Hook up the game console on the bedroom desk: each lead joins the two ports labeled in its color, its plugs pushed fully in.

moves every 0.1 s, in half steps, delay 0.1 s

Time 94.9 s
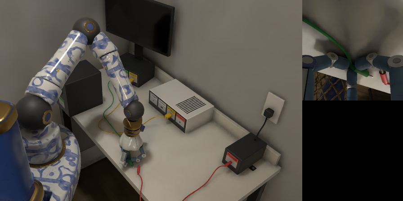C538 R491751475495599490557495418011t500485629i512506629m488505629e450630517

Rt500502500i496498499m505499498
Rt500502500m506498498
Ri496497499
Rt500502500
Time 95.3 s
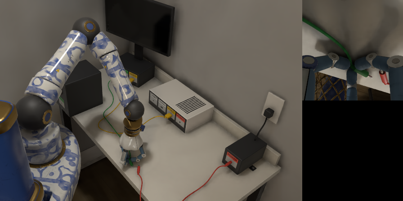C538 R491751475495599490557494418010t500487630i511507630m489505630e450630517

Ri495497498
R499500501t500503499
Rm507498497
hold
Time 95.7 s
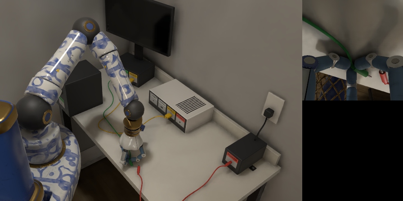C538 R491751475495599490557494418009t500487630i511507630m489505631e450630517

hold
R497490514i494496498
R496476530t500503499
R490456544i494497497
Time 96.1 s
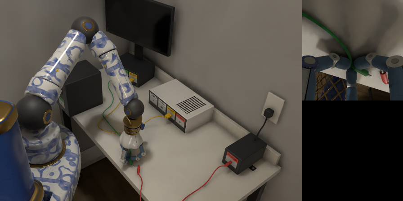C538 R491749477495599490557494418008t500488631i511506631m489504631e449630517

R484442552i494497496m507498496
R476432561t500504498m508498496
R468428565e412464497
R467436558500496503500i493497496
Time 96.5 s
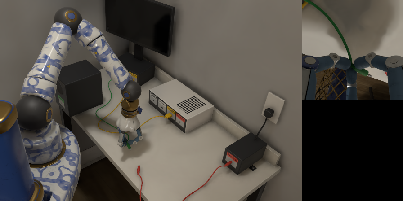C538 R487736489495599490557495418008t500488631i511506631m489504632e435622517

R471450545501494501500
R484472524
R493490507500498500500i493496496
Rt500502499i495497497m506499497
